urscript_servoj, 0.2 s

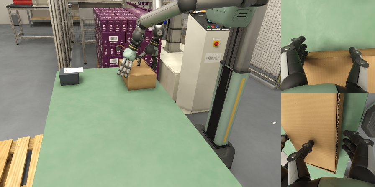R joints 92 16 -125 100 -51 -23 -12, 540 -63 91, 33 3 -94, -94 -4 -34, 80, tips 0 -49 145, 23 49 147, 0 49 147, -23 49 147. L joints 84 -3 -121 53 -51 -11 -125, 711 6 96, 43 3 -90, -10 -99 -8, 120, tips 0 69 145, 23 -68 146, 0 -68 147, -23 -67 146. Torso joints 893. Base. Camera 906 1181 587, -23 -85 -48, -97 24 4
servoj([1.5973, 0.2735, -2.1761, 1.7420, -0.8933, -0.4079, -0.2007]) # right
rq_move(93) # right
set_thumb([0.000, -0.049, 0.145]) # right
set_index([0.023, 0.049, 0.147]) # right
set_middle([0.000, 0.049, 0.147]) # right
set_ring([-0.023, 0.049, 0.147]) # right
servoj([1.4707, -0.0524, -2.1095, 0.9300, -0.8859, -0.1841, -2.1892]) # left
rq_move(13) # left
set_thumb([0.000, 0.069, 0.145]) # left
set_index([0.023, -0.068, 0.146]) # left
set_middle([0.000, -0.068, 0.147]) # left
set_ring([-0.023, -0.067, 0.146]) # left
set_torso([0.893])
set_base([0.000, 0.000, 0.0000])

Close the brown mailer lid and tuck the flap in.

servoj([1.6000, 0.2745, -2.1736, 1.7413, -0.8981, -0.3993, -0.2001]) # right
rq_move(97) # right
set_thumb([0.000, -0.048, 0.145]) # right
set_middle([0.000, -0.068, 0.146]) # left
set_ring([-0.023, -0.068, 0.146]) # left
